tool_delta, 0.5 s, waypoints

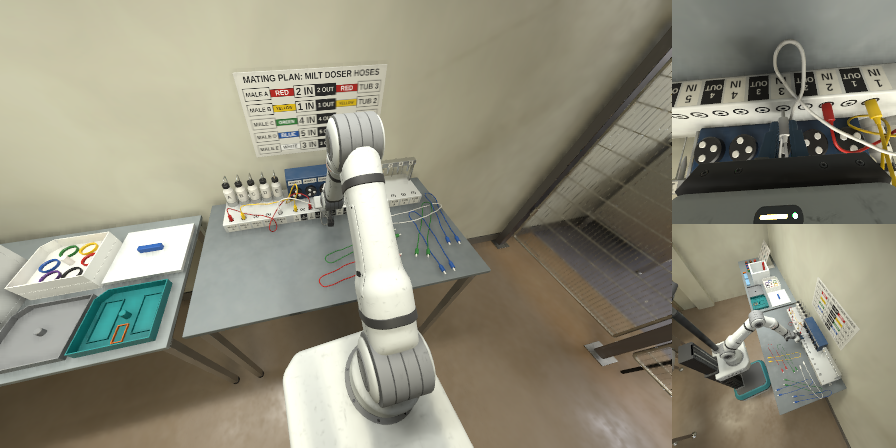R -50 660 753, -17 67 72, -97 0 -22, 14. Base. Head -17 47. Camera 747, 0 73 68, 100 0 0

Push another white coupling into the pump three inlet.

R511501509500501500486 B500500500 E500499
